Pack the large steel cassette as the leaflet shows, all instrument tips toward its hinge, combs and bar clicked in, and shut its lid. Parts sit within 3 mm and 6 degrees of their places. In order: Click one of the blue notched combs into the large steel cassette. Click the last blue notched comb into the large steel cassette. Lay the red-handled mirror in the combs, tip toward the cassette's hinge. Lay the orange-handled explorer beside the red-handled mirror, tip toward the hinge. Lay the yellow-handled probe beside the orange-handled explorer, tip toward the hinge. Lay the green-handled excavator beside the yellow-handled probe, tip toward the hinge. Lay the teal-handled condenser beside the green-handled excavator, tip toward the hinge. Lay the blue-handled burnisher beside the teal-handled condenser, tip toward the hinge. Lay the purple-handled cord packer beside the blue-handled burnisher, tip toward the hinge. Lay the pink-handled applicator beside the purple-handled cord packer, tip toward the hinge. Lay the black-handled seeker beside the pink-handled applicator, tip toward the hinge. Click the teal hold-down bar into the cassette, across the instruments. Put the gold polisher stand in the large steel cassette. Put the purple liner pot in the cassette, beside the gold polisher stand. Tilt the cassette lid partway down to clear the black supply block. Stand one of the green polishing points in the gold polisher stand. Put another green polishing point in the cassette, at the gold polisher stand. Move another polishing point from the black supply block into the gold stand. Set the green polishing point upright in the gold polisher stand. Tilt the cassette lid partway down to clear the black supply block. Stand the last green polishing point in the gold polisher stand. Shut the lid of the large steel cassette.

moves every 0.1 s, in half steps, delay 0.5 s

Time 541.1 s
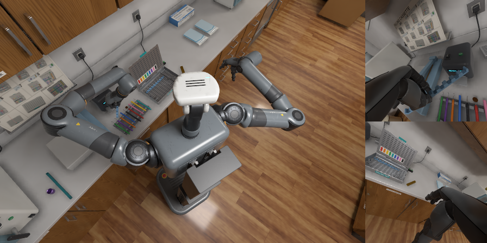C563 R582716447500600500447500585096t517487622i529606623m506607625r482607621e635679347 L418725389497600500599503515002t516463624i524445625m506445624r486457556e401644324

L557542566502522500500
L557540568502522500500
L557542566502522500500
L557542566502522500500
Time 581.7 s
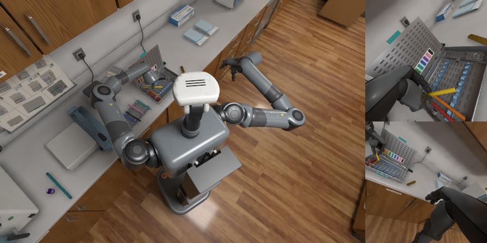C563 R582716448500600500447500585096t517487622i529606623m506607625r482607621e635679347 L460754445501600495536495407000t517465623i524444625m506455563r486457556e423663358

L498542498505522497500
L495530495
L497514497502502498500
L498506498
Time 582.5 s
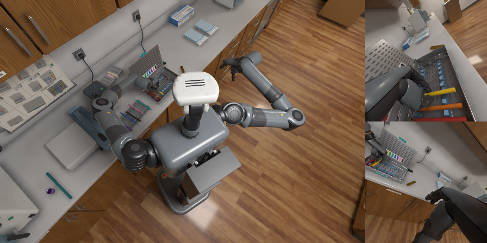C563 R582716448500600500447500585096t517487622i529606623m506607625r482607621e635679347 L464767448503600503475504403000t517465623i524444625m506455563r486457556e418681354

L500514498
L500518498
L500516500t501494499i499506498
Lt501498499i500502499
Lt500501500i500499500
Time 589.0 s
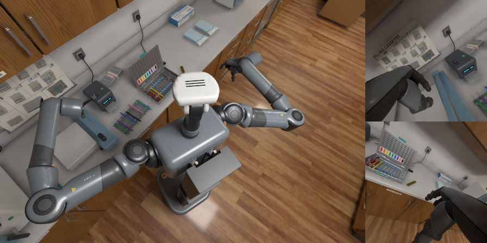C563 R581717448498600500447499585071t517487622i529605624m506544575r487540567e635681348 L384700357500600500584500446005t516469623i525439625m506456575r487460567e412648254

R439564509492490519500e468580526 L500500500
R420566509491486521500e462580533
R398566507491482521500e453580539
R377564502491478521500e443580547
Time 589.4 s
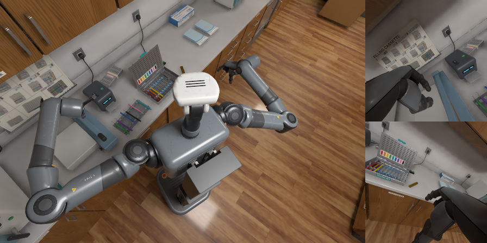C563 R579725449490599497447497585071t517487622i529605624m506544575r487540567e633691349 L384700357500600500584500446005t516469623i525439625m506456575r487460567e412648254

R356556495493474521500e433578553
R333548486495468522500e424572557
R317534475496462520500e415564563
R308520463499458516500e406554568
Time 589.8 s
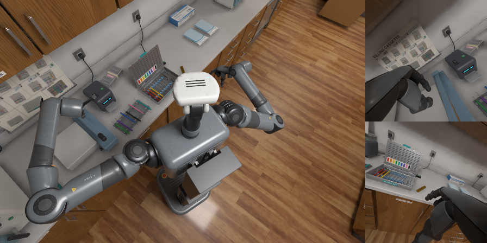C563 R566738451476597489441494581071t517487622i529605624m506544575r487540567e626707356 L384700357500600500584500446005t516469623i525439625m506456575r487460567e412648254

R302508449503454515500e399544568
R301494435508452512500e395532567
R311484420510450510500e394518565
R321476408513448507500e393508561
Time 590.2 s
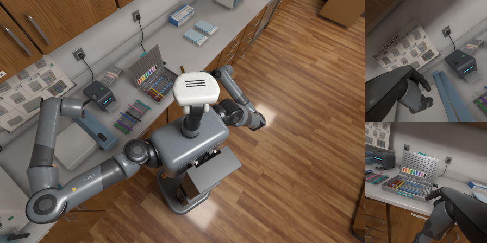C563 R535751450465591478428489568071t517487622i529605624m506544575r487540567e612724367 L384700357500600500584500446005t516469623i525439625m506456575r487460567e412648254

R340472400515450505500e394498555
R355472393520450502500e397488549
R376474393522452501500e405480543
R396476396524454501500e410476538
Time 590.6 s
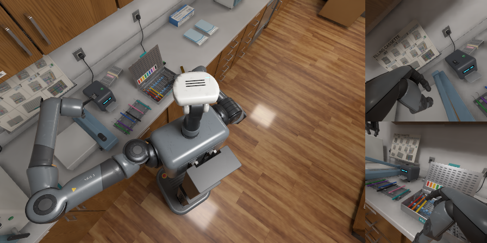C563 R493753439465588466410480540071t517487622i529605624m506544575r487540567e590733383 L384700357500600500584500446005t516469623i525439625m506456575r487460567e412648254

R415480400525458499500e420474530
R434486410523462499500e427472523
R449492424521468498500e439472517
R461496434521472498500e448474515
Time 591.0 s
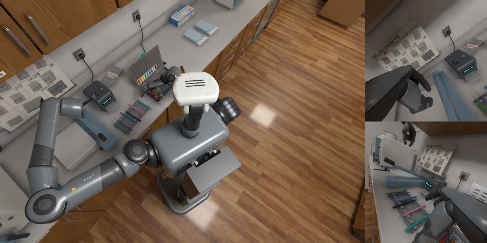C563 R457748418477591465403475500071t517487622i529605624m506544575r487540567e567733396 L384700357500600500584500446005t516469623i525439625m506456575r487460567e412648254

R471496447519476498500e457476511
R478498458515482499500e466480507
R486500470510488500500
R493500484506494499500
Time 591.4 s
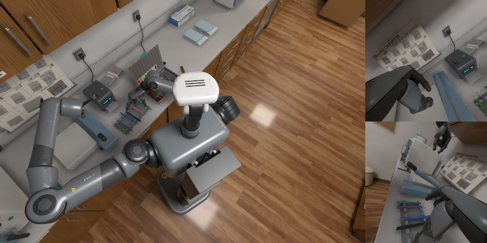C563 R437744397488596476409480465071t517487622i529605624m506544575r487540567e548727403 L384700357500600500584500446005t516469623i525439625m506456575r487460567e412648254

hold
R500498500500498500500
hold
R500500500
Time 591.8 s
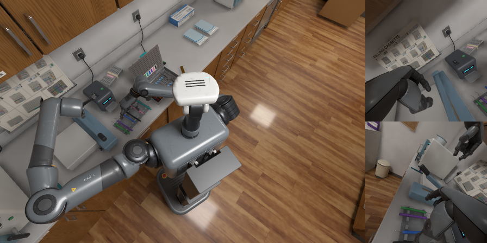C563 R430744385493599488417488446071t517487622i529605624m506544575r487540567e538721405 L384700357500600500584500446005t516469623i525439625m506456575r487460567e412648254

Rt500502500i499496501
R498498498t500507502i499488502
R495496495500502498500t500512502i498484501
R491500494501502496500t500514501i499487500
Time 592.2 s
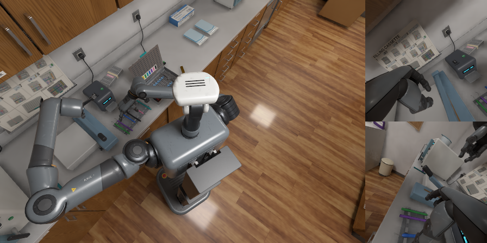C563 R429744383494599490418490443071t517487622i529605624m506544575r487540567e536720405 L384700357500600500584500446005t516469623i525439625m506456575r487460567e412648254

R489506494i499489500
R487510493501500496500t500505499i499488500
R487512493t500504499i499488500
R487510493500500498500t500509500i499488500
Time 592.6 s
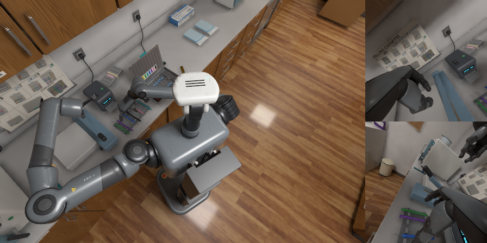C563 R429744383494599490418490443063t517491623i528597625m506544575r487540567e536720405 L384700357500600500584500446005t516469623i525439625m506456575r487460567e412648254

R489510494t500511500i499488500
R489510494t500509500i499488500e492494500
R489512494t500508500i499489500e491490504
R489514496t500509500i500494500e490488506
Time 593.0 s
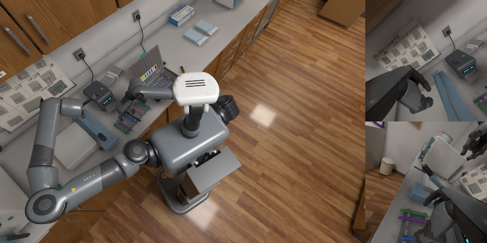C563 R427745382497600491418492444042t517503624i527581625m506544575r487540567e533719405 L384700357500600500584500446005t516469623i525439625m506456575r487460567e412648254

R489512496500500500500t500510500i500496500e490488506
R489512494t500512500e490488506
R487512493e490488506
R489512494t500506499i499493498m500500499r500500499e490488506
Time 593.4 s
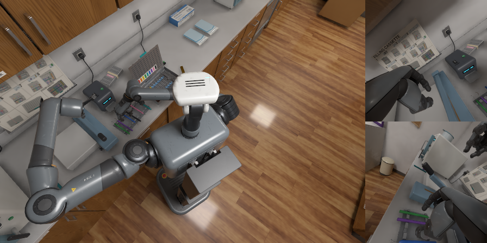C563 R424748380498600491418493444024t517514624i525566625m506544575r487540567e531719404 L384700357500600500584500446005t516469623i525439625m506456575r487460567e412648254

R489512494t500502500i500500499m500501500e491490504
R489512496t500503499i500499499e492494500
R489512496t501509498i500495498m500500499r500500499
R489512494500500502500t501515496i499488496m500500497r500500497
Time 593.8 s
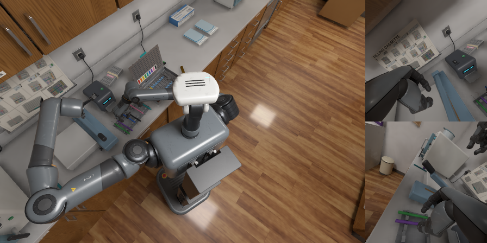C563 R421750379498600491418493444010t517526624i525561625m506544575r487540567e529716405 L384700357500600500584500446005t516469623i525439625m506456575r487460567e412648254

R489514494t501513496i499488496
R491514494500500502500t499495502i501508503m500500502r500500502
R491512494r500500503
R491514496500500502500
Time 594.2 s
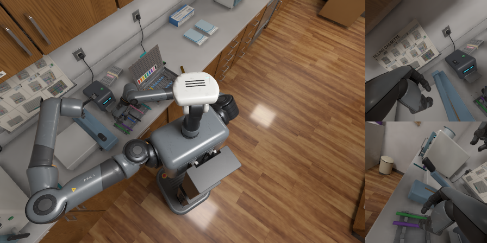C563 R419753378498600491418493444004t517531623i525558624m506544575r487540566e526714406 L384700357500600500584500446005t516469623i525439625m506456575r487460567e412648254

R491514494501500504500
R493516494
R493514494500500502500
R495514493
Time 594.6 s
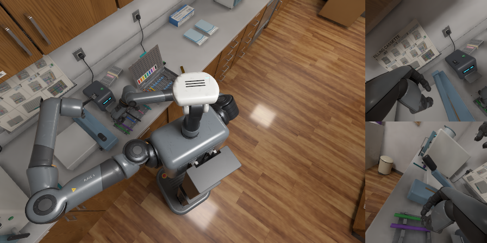C563 R416756376497599490418492444000t517537622i524555623m506544574r487540565e525714404 L384700357500600500584500446005t516469623i525439625m506456575r487460567e412648254

R495516493500500502500
R497518495
R497516495
R497512495
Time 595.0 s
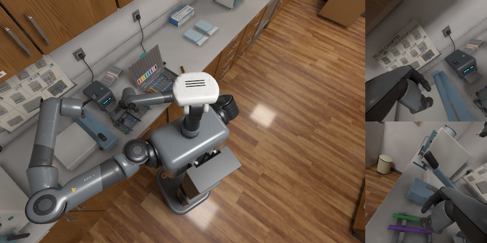C563 R414759375495599491418491444003t517532624i525560625m506544575r487540567e524715403 L384700357500600500584500446005t516469623i525439625m506456575r487460567e412648254

R499510496
R500508498
hold
hold
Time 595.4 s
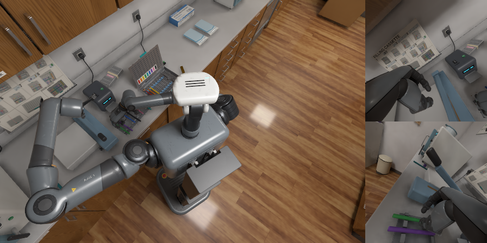C563 R413763374495599490418490444003t517532624i525560625m506544575r487540567e523717401 L384700357500600500584500446005t516469623i525439625m506456575r487460567e412648254

hold
hold
R502510502
R502520502498500500500
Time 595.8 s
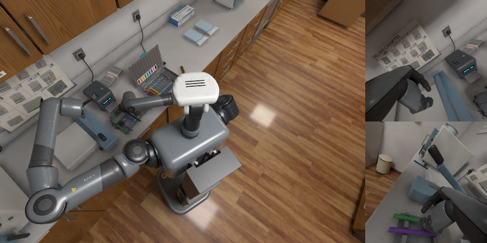C563 R413765373494599490418490444003t517532624i525560625m506544575r487540567e522717400 L384700357500600500584500446005t516469623i525439625m506456575r487460567e412648254

R502524500
R500522500498502500500
R498518500
R500514498
R500508498
R500504500t500499500
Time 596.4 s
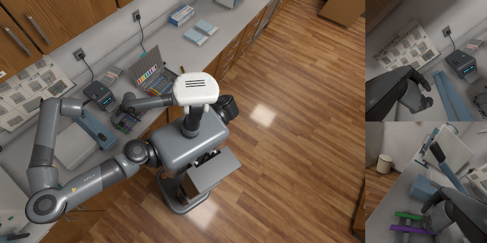C563 R413768374495599489418490444003t517532624i525560625m506544575r487540567e523718400 L384700357500600500584500446005t516469623i525439625m506456575r487460567e412648254

hold
Rt500503500i500496500
Rt500505500i500494500
hold
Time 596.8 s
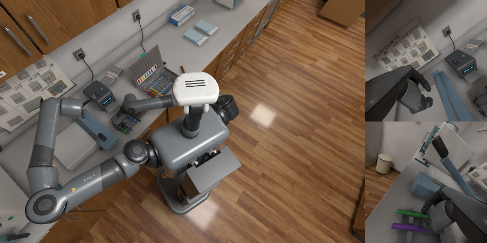C563 R413772373495599489418489444003t517533624i525560625m506544575r487540567e522719398 L384700357500600500584500446005t516469623i525439625m506456575r487460567e412648254

Rt500501500i500497499
Rt500504498i499494497m500500499r500500499
Rt501508497i499491496m500500497r500500497
hold
Rm500500497r500500497
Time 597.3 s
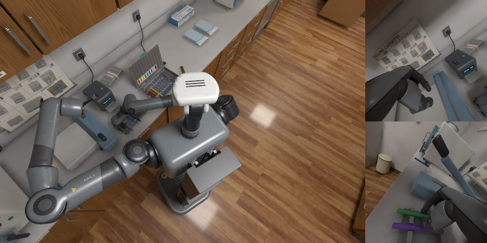C563 R413772373495599489418489444000t517535624i524558625m506544575r487540567e522719398 L384700357500600500584500446005t516469623i525439625m506456575r487460567e412648254

Rm500500497r500500497
Rm500500497r500500497
Rm500500497r500500497
R500496500
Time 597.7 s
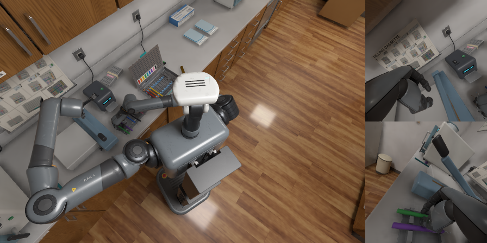C563 R413772374495599489418489444000t517535623i524556625m506544574r487540566e522719398 L384700357500600500584500446005t516469623i525439625m506456575r487460567e412648254

R502486500m500500497r500501497
R505474507
R517472526500502500500
R532476550500504500500m500500497r500501498
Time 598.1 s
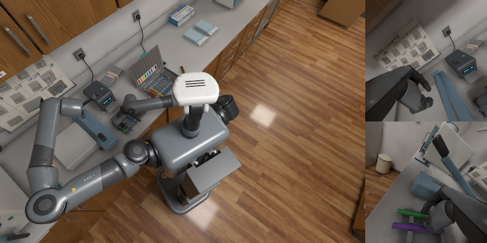C563 R413772374495599489417489444000t516536623i524556625m506544570r487540562e522719398 L384700357500600500584500446005t516469623i525439625m506456575r487460567e412648254

R549480576500506500500
R562480593500506500500
R569484599500506500500
R569488599500504500500
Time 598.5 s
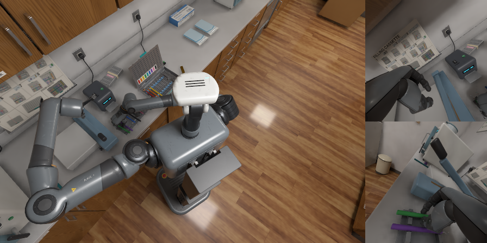C563 R413769374495599489417489445000t516536623i524556625m506544567r487541558e523718399 L384700357500600500584500446005t516469623i525439625m506456575r487460567e412648254

R569490599500504498500
R567490598500504498500
R568494601
R570496601
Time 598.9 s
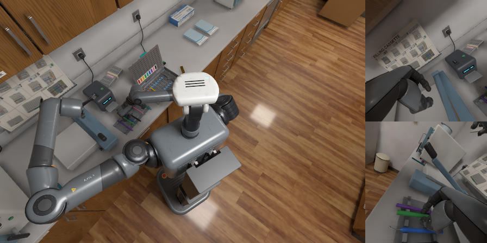C563 R423764389494599490415489448000t516536623i524556625m506544564r487542557e534718407 L384700357500600500584500446005t516469623i525439625m506456575r487460567e412648254

R568496601
R568498601
R569504599e527476516
R567508596
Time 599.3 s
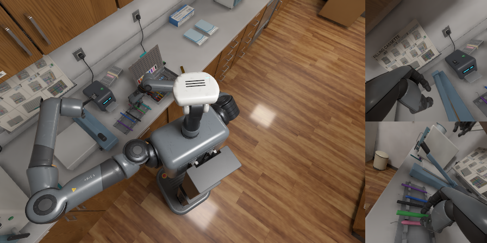C563 R438761410493599491414489451000t516536623i524556625m506544564r487542556e548716413 L384700357500600500584500446005t516469623i525439625m506456575r487460567e412648254

R557514586
R545520567498498500500
R530522543t503508498i499493498m500501499r500501500
R514520521
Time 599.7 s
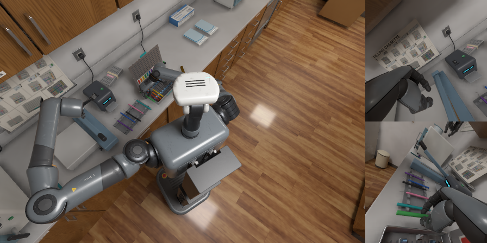C563 R453761432493599491414489451000t516536623i524556625m506544564r487542556e557712416 L384700357500600500584500446005t516469623i525439625m506456575r487460567e412648254

R505512507
hold
hold
hold
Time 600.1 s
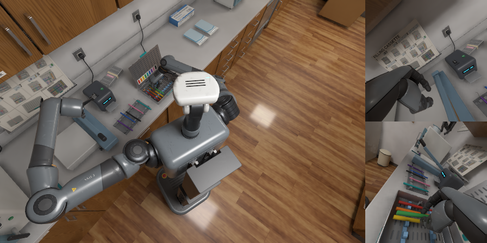C563 R466764450493599490414489450000t516536623i524556625m506544564r487542556e559709418 L384700357500600500584500446005t516469623i525439625m506456575r487460567e412648254

hold
R500506500502504500500
R500512500504506501500
R500516498502506500500
